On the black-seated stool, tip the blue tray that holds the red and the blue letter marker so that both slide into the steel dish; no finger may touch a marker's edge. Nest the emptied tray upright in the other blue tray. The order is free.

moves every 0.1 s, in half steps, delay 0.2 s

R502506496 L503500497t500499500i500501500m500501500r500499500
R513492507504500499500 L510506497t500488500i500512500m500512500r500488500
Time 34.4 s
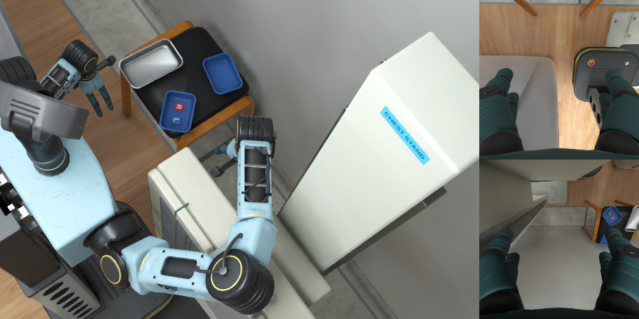C570 R540839361498600499440500580112t519434631i519566631m481566631r481434631e542772280 L441923445502600502560500420112t519566631i519434631m481434631r481566631e399879380

R512486521510498497500e497478554 L519506498
R512476537519496495500e504488550 L527504496500502500500t500489500i500511500m500511500r500489500
R511464552528496493500e507492551 L538504493t500489500i500511500m500511500r500489500
R513448564535494490500e499480550 L548502492502502499500t500489500i500511500m500511500r500489500
R513432574542494489500 L556502493502504499500t500489500i500511500m500511500r500489500
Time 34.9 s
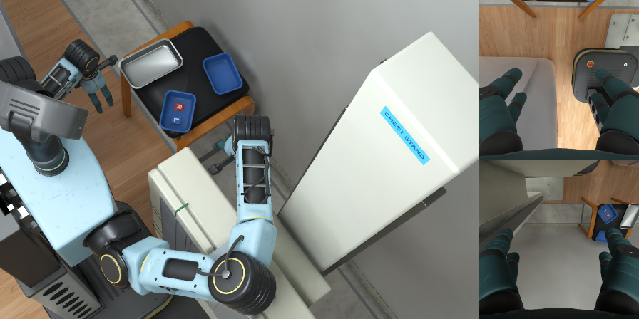C570 R540836365500600505439496579112t519434631i519566631m481566631r481434631e543773279 L443924444502600501560500420090t519553631i519446631m481446631r481554631e400879380

R516414571546494486500 L561502492t500489500i500511500m500511500r500489500
R519398562547494485500 L562502494499506498500t500489500i500511500m500511500r500489500
R520384538547496485500 L562502494499504498500t500489500i500511500m500511500r500489500
R519374508544498485500 L559500494500504497500t500488500i500511500m500511500r500488500
R514370476540502486500 L557500495500504497500t500488500i500512500m500512500r500488500
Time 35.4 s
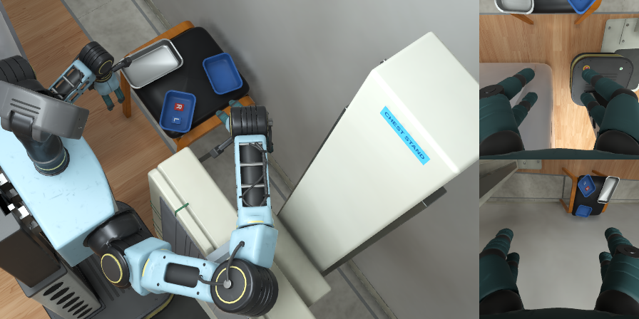C570 R541821379508594533434480573112t519434631i519566631m481566631r481434631e544775277 L454923444504600502558500418056t519535631i519463632m481463632r481537632e405881382

R506374447533504487500 L555500495500506497500t500494499i500513499m500513499r500487499
R494384423528504487500 L553500496t500494499i500506499m500506499r500494499
R485396407524504488500 L550502498500504497500t500496500i500506500m500506500r500494500
R473408396520504489500 L549500497500504497500t500495499i500507498m500507498r500493498
R465418389518504491500 L547500498500506497500t500487496i500520493m500520493r500480493
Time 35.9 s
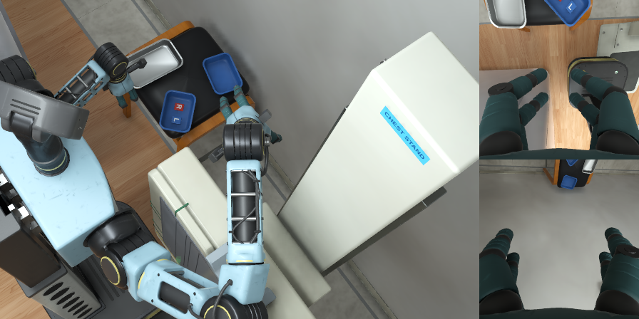C570 R541796373516582555433468567112t519434631i519566631m481566631r481434631e540779264 L464922443505600502555499417027t519521631i519477631m481477631r481522631e412882385

R457426383518502491500 L544500498t500495499i500507498m500507498r500493498
R449434379521502491500 L541500500500506497500t500504502i500496502m500496502r500505502
R442442380522502492500 L538500500
R433448382523500494500 L537500501500506497500t500505501
R426456382523498494500 L534500501499506498500r500503501
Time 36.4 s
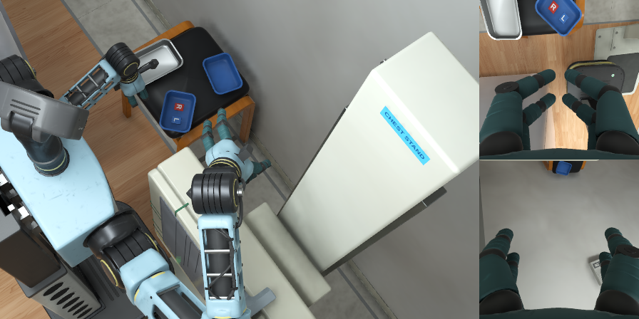C570 R532780352523572566431464563112t519434631i519566631m481566631r481434631e534790250 L472921443508600503553498415014t519516631i519486630m481486630r481514630e417883388

R421460386523498494500 L532500502499506498500
R415466388525496493500 L531500503499506498500
R411470392525496493500 L528500503
R405474394527494492500 L525498506500506497500
R402478397527494492500 L522498505
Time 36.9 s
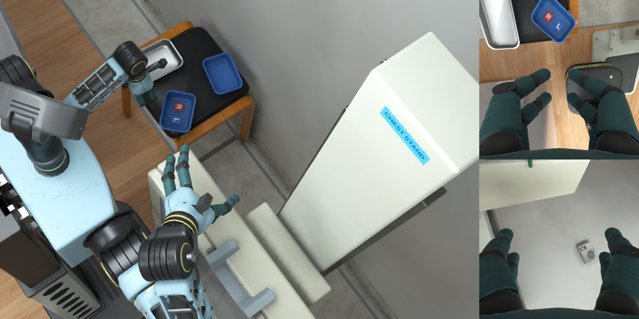C570 R515771331526559577428459556112t519434631i519566631m481566631r481434631e532803243 L478921444509600502549497413021t519519631i519482631m481482631r481519631e421883391

R397482401527494492500 L521498507500506497500
R395486405527494492500 L519498505499506498500
R402490417524494491500 L517498505499506498500
R418494433521494494500 L514500504499504498500
R442498454515494496500
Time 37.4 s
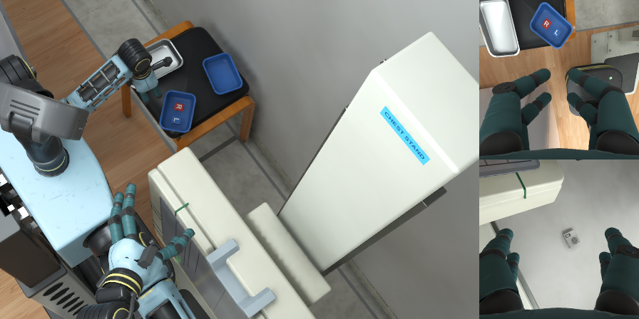C570 R493766313527542587423455546112t519434631i519566631m481566631r481434631e530809241 L481919445511599502546497411021t519519631i519482631m481482631r481519631e424883393

L507504502499502498500
R489498486
hold
hold
hold
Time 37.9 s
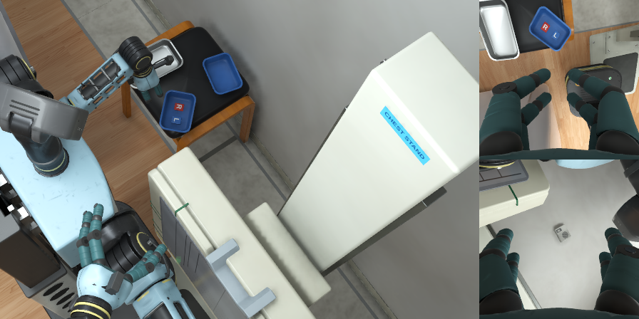C570 R483766306526534591421453540112t519434631i519566631m481566631r481434631e528808240 L483919446513599502544496410021t519519631i519482631m481482631r481519631e424883394

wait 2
R508500494
R509500492 L507508497
R512500493 L507510497
hold
R509498492
hold
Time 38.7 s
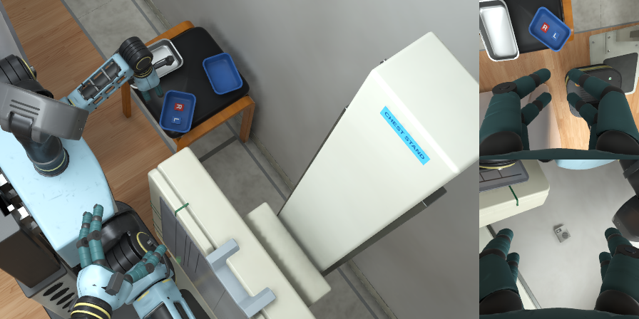C570 R484766306525534591421453540112t519434631i519566631m481566631r481434631e529808240 L483919446513599502544496410021t519519631i519482631m481482631r481519631e425883394

hold
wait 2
L504504499500506500500
L507504502500516500500e480500513
L508502504502532499500e484500513
L509502508505548496500e490500510
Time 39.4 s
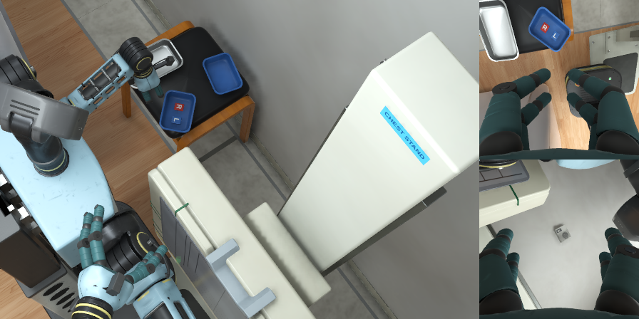C570 R484766306525534591421453540112t519434631i519566631m481566631r481434631e529808240 L483919446513599502544496410021t519519631i519482631m481482631r481519631e424883394

L512500511508564494500e493502508
L513500516509578492500e498500507
L514498517512592490500e501500507
L515498519516602487500e503500507
L513498520520610487500e505500506
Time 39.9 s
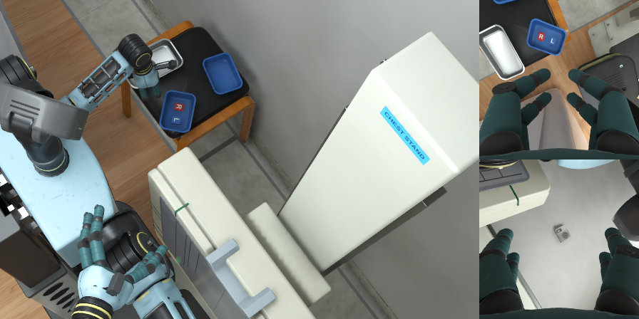C570 R484766306525534591421453540112t519434631i519566631m481566631r481434631e529808240 L484919448516599500512498401021t519519631i519482631m481482631r481519631e426883394

L513498520522616485500e508500507
L514498517526618484500e509498508
L514500517527618483500e509498508
L513500516530614483500e508498509
L513500516530608483500e509498511
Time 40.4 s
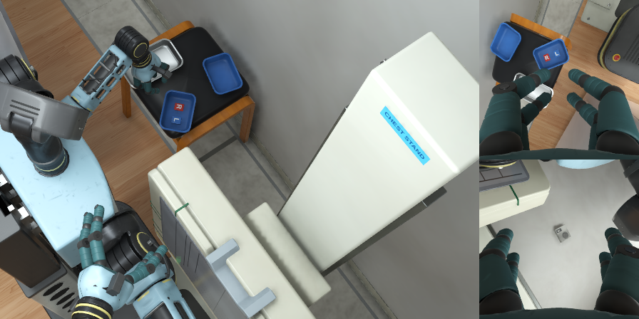C570 R484766306525534591421453540112t519434631i519566631m481566631r481434631e529808240 L486917452525597498442513419021t519519631i519482631m481482631r481519631e430883393

L513500513529598485500e507498512
L512502511527588486500e506500513
L509502508524574488500e501500514
L508504507521560491500e500500516
L508504504517544492500e495500517
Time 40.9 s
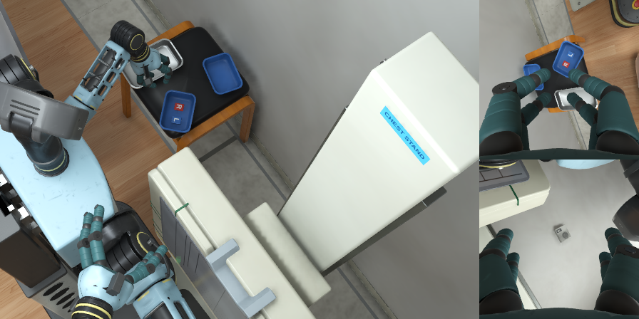C570 R484766306525534591421453540112t519434631i519566631m481566631r481434631e529808240 L488916455534594495407533481021t519519631i519482631m481482631r481519631e434882391

L507504502512528496500e494502518
hold
hold
hold
L503506497498502501500
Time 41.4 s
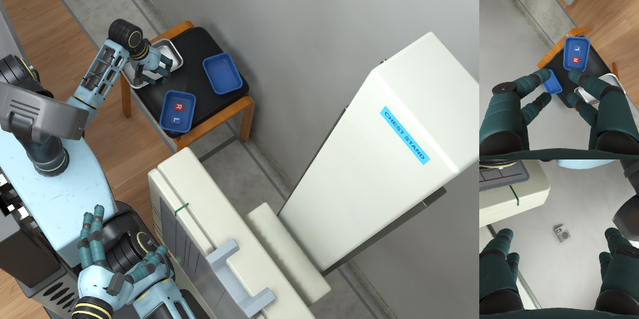C570 R484766306525534591421453540112t519434631i519566631m481566631r481434631e529808240 L489916456538592495408538513021t519519631i519482631m481482631r481519631e436882391

hold
hold
R506500495
R506506495 L503512497
R506514495e463442492 L503522497e488518520
R506526495e463454492 L503534497e488532520
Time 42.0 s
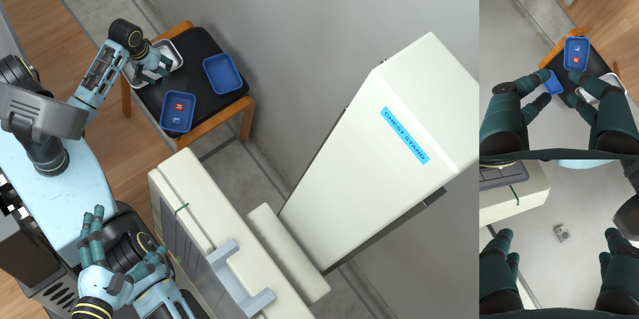C570 R484766306525534591421453540112t519434631i519566631m481566631r481434631e529808240 L489916456538592494409538514021t519519631i519482631m481482631r481519631e436882391

R506540495e461468490 L503546497e488548520
R508550494e463480492 L504556499e488556520
R508562494e465488492 L504568499e485560520
R508566494e465492492 L504572499e485560520
R506566495e465490492 L503572497e484560518
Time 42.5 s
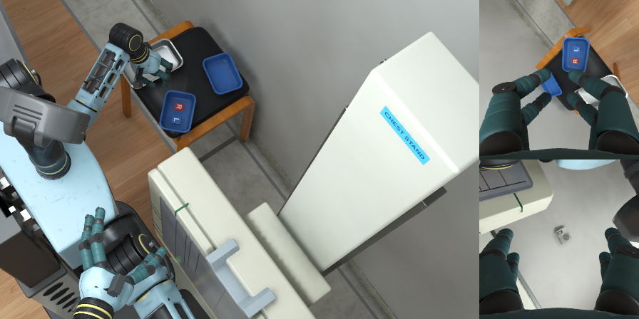C570 R484772306526534590421454540112t519434631i519566631m481566631r481434631e529814240 L489922456538592494409538514021t519519631i519482631m481482631r481519631e436887391

R506562495e464488490 L502566499e487560518
R506558495e464486490 L502564499e487560518
R506554495e463482489 L503560497e489560519
R506554495e463484489 L503562497e489560519
R506556495e464486490 L503562497e488560517
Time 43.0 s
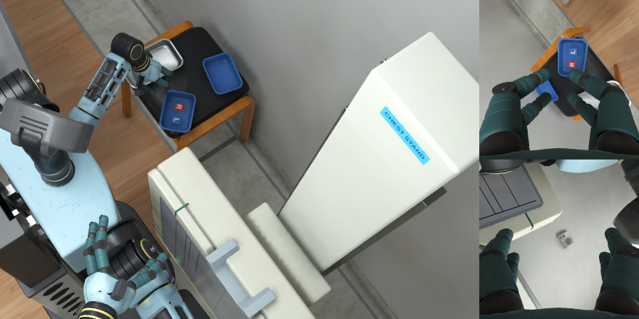C570 R484785306525534591421453540112t519434631i519566631m481566631r481434631e529826240 L489935456538592494409538514021t519519631i519482631m481482631r481519631e436899391

R506556495e464486490 L504562499e489560519
R506558495e464486490 L504562499e489560519
R506554495e464486490 L503560500e489560519
R506556495e464486490 L502562499e488560517
R506556495e464488490 L502562499e488560517
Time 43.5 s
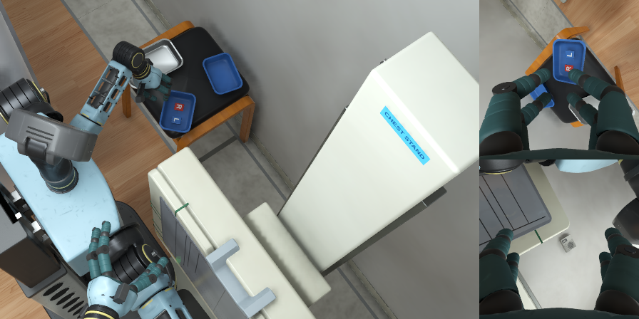C570 R484796306525534591421453540112t519434631i519566631m481566631r481434631e529837240 L489946456538592494409538514021t519519631i519482631m481482631r481519631e436910391

R506558495e464488490 L503562497e488560517
R506558495e465488492 L503562497e488560517
R506556495e464488490 L503560497e490560516
R506556495e464488490 L502560499e490560516
R506556495e464488490 L502560499e490560516
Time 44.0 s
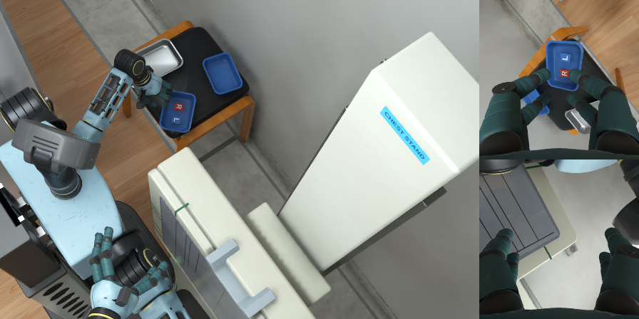C570 R484807306526534591421453540112t519434631i519566631m481566631r481434631e529848240 L489957456538592494409538514021t519519631i519482631m481482631r481519631e435922391

R506556495e465488492 L502560499e490560516
R505556496e465490492 L503560497e490560516
R505554496e465488492 L504558499e491560515
R505548496e463484492 L504554499e493560516
R506540495e463478492 L503544500e493552516
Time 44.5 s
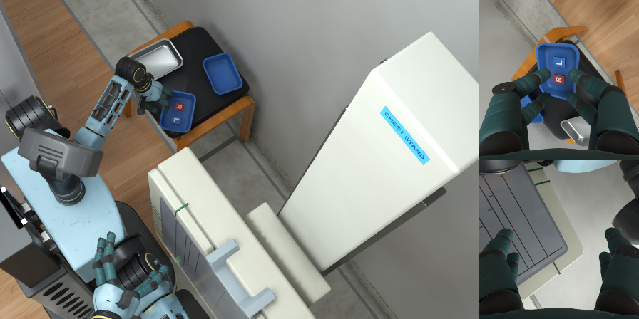C570 R484819306525534591421453540112t519434631i519566631m481566631r481434631e529859240 L489969456538592494409538514021t519519631i519482631m481482631r481519631e435933391

R506528495 L502532499e493538516
hold
hold
hold
hold
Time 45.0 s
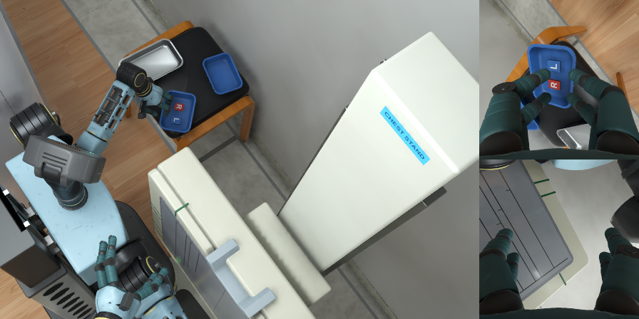C570 R484826306525534591421453540112t519434631i519566631m481566631r481434631e528867240 L489976456538592494409538514021t519519631i519482631m481482631r481519631e436942391

L503522500
L504538502
L503558503501500502500
L503572503
L503574503
